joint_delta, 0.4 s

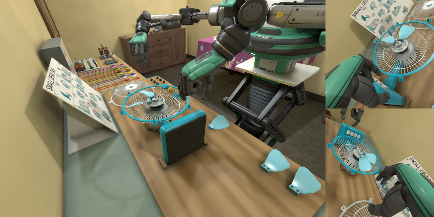R joints 89 80 -79 99 122 -52 -43, 524 -304 1034, 16 20 -97, 61 75 26, 56, tips 16 11 125, 24 82 126, 6 82 125, -10 41 66, -21 39 60. L joints 100 49 -89 109 76 -58 33, 525 75 1018, 0 -4 -100, -84 54 -2, 26, tips 15 -18 124, 16 -75 126, 6 -43 74, -10 -40 66, -21 -39 59. Torso joints 259. Base. Camera 773 372 1246, -36 -74 -57, -87 48 -9

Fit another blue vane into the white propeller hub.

R499500499500500500500501i500499500m500500500r500500500l500500500 L440711547540719521085499t500500500i500500500m500500500r500500499l499499499 B500500500
